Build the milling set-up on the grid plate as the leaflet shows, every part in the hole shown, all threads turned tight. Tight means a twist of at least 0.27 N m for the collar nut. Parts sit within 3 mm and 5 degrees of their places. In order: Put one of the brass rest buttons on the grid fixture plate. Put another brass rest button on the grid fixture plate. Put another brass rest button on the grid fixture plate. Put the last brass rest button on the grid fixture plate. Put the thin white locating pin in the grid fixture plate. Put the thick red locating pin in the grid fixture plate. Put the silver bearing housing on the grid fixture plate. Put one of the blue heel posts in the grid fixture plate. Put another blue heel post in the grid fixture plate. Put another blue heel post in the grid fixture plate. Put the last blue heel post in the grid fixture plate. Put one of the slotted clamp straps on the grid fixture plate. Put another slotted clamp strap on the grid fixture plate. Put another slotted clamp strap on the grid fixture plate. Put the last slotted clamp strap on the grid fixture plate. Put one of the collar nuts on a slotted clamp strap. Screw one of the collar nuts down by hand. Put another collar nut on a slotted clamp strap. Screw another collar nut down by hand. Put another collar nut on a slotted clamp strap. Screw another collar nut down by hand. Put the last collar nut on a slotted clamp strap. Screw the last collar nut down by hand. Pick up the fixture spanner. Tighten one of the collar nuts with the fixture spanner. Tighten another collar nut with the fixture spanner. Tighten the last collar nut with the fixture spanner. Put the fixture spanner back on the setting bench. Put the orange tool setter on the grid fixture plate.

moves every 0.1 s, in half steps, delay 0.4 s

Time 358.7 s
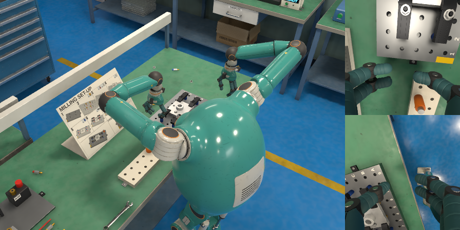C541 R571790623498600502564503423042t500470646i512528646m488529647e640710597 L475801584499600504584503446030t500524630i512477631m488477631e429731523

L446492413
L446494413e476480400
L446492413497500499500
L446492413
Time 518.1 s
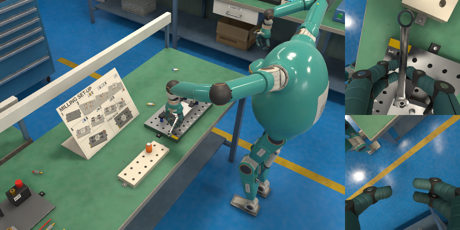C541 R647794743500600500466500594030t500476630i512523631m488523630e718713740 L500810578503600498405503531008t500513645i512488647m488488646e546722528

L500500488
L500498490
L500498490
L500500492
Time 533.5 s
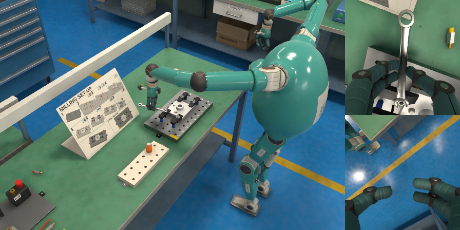C541 R647794743500600500466500594030t500476630i512523631m488523630e718713740 L471811613499600496530504595008t500513645i512488647m488487647e528735568

L514500518500534500500
L516500518500534500500
L516500516500534500500
L516500514500534500500
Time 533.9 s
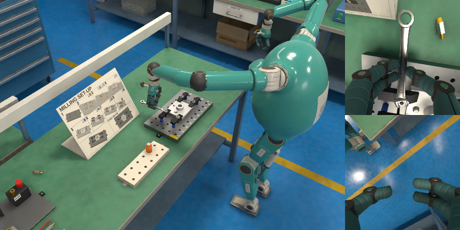C541 R647794743500600500466500594030t500476630i512523631m488523630e718713740 L473811617497600495552505585008t500513645i512488647m488487647e528735569

L518500514500534500500
L520500512500534500500
L518500510500532500500
L512500506500520500500
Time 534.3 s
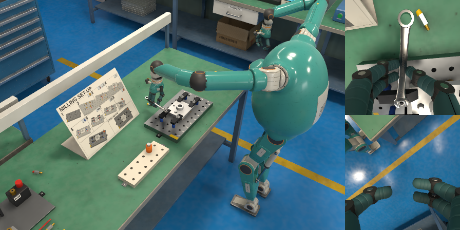C541 R647794743500600500466500594030t500476630i512523631m488523630e718713740 L476811621496600496573506568008t500513645i512488647m488487647e528735569

hold
hold
hold
L512500504500514500500
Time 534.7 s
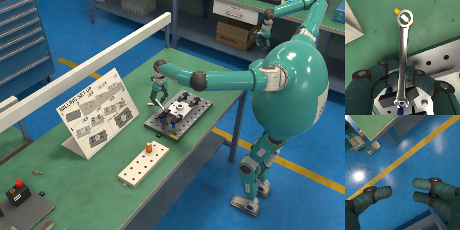C541 R647794743500600500466500594030t500476630i512523631m488523630e718713740 L480811624495600497588506547008t500513645i512488647m488487647e528735568

L520500508500530500500
L524500508500534500500
L524500506500536500500
L524500504500536498500
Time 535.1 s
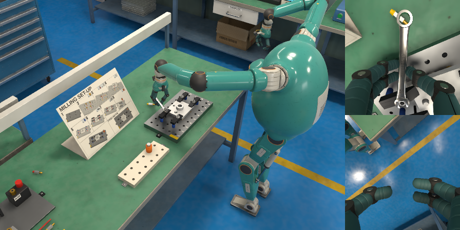C541 R647794743500600500466500594030t500476630i512523631m488523630e718713740 L480811624495600497590506544008t500513645i512487647m488487647e528734568

L524500504500532498500
L518500502500520500500
hold
hold
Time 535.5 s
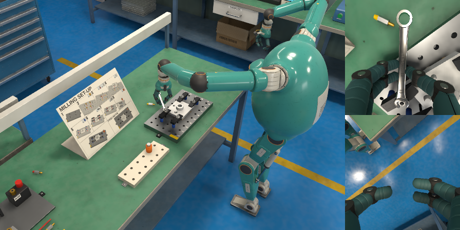C541 R647794743500600500466500594030t500476630i512523631m488523630e718713740 L484811626494600499598506520008t500513645i512487647m488487647e528734565

Lt500490496i500513495m500512496
L504500500500502498500
L510500500500510498500
L518500500498518500500
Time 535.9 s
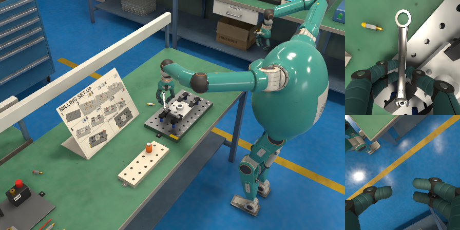C541 R646794743500600500466500594030t500476630i512523631m488523630e718713740 L487811626493600500600507505008t500512645i512486647m488487647e529734564

L520500500498522500500
L518500498500522500500
L514502498500514498500
hold
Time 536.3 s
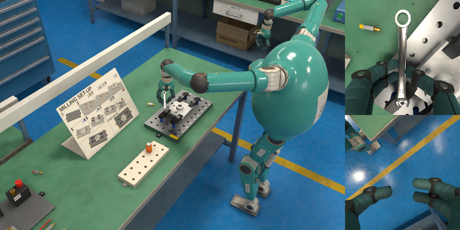C541 R646794743500600500466500594030t500476630i512523631m488523630e718713740 L488811626494600500600506499008t500512645i512486647m488487647e529734564

hold
hold
L496500500500486500500
L488500500500474500500
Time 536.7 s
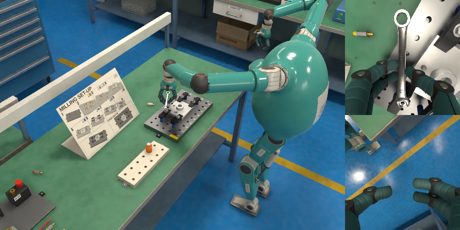C541 R646794743500600500466500594030t500476630i512523631m488523630e718713739 L491811626494600500599506486008t500512645i512486647m488487647e529733562

L490500500500480500500
hold
hold
hold
hold
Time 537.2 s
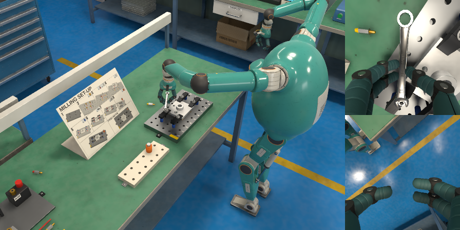C541 R647794743500600500466500594030t500476630i512523631m488523630e718713740 L490811626494600500600506495008t500513646i512488647m488487647e529734563

L500500502t500489495i500510495m500511495
L498500504
L498498506
L498498508
L498498510
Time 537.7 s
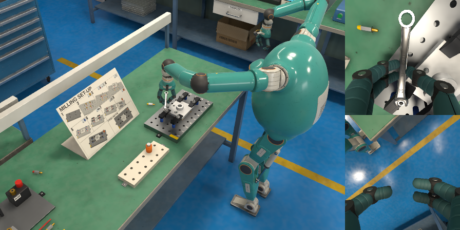C541 R647794743500600500466500594030t500476630i512523631m488523630e718713739 L489811626494600500600506499008t500513646i512488647m488487647e529734563

L498498512
L498498512
L496500512
L496500512
